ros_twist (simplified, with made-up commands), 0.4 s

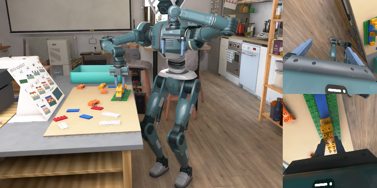R 491 -48 83, -1 2 -100, -58 82 2, 31. L 402 273 302, 1 -1 -100, 0 -100 1, 110. Base. Camera 1563 1039 487, -73 -62 -29, -65 76 -2

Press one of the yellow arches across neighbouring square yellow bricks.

right_twist: {linear: {x: 0.005, y: -0.001, z: -0.015}, angular: {x: 0.00, y: 0.00, z: 0.00}}
right_gripper: {position: 0.000}
left_twist: {linear: {x: 0.000, y: 0.000, z: 0.000}, angular: {x: 0.00, y: 0.00, z: 0.00}}
left_gripper: {position: 0.110}
cmd_vel: {linear: {x: 0.000, y: 0.000}, angular: {z: 0.000}}
